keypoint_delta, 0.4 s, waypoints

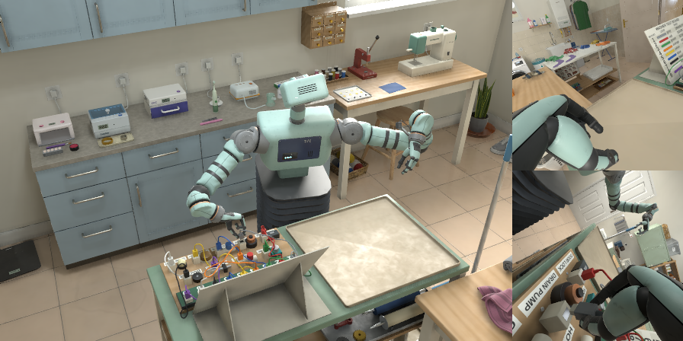R -87 1236 1451, 32 92 -23, 91 -23 35, 7, tips 13 25 104, 13 51 106, 6 38 53. L 535 1077 1631, -50 86 -8, -16 0 99, 16, tips 13 -19 105, 12 -59 105, 5 -36 62. Base. Camera 1320, -1 55 84, 100 2 0

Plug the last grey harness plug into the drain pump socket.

R501499499507499503494503498t501510497i501490497m500500500 L500500500499500505501500496t500500500i500500500m500500500
